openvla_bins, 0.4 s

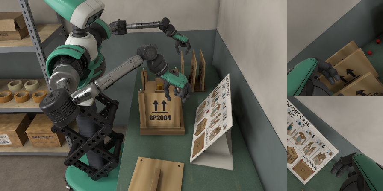R 126 9 892, 5 82 57, 100 -1 -9, 41, tips 15 19 124, 24 74 125, 6 74 126, -10 41 66, -21 40 59. L 254 -280 1519, 13 82 56, -99 8 11, 27, tips 15 -26 124, 23 -68 125, 6 -68 125, -10 -41 66, -21 -40 59. Base. Camera 899, -6 -82 -57

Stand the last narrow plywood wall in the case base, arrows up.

128 128 128 128 128 128 109 128 128 128 128 128 128 128 128 128 128 128 128 128 128 128 130 149 143 128 131 130 35 128 125 128 128 132 128 128 133 128 128 128 128 128 128 128 128 128 128
